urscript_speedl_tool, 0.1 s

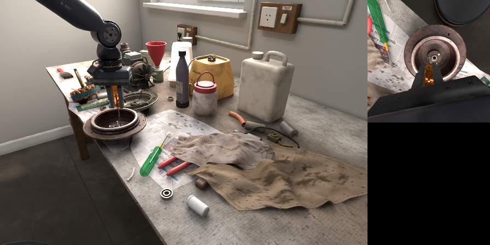R -222 334 715, 0 100 0, -100 0 1, 19. Base. Camera 461, 0 49 87, 100 0 0

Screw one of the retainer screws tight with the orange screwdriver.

speedl(in_tool([0.000, -0.005, 0.000, -0.01, -0.01, -2.24]), a=5)
rq_move(255)
set_base([0.000, 0.000, 0.00])
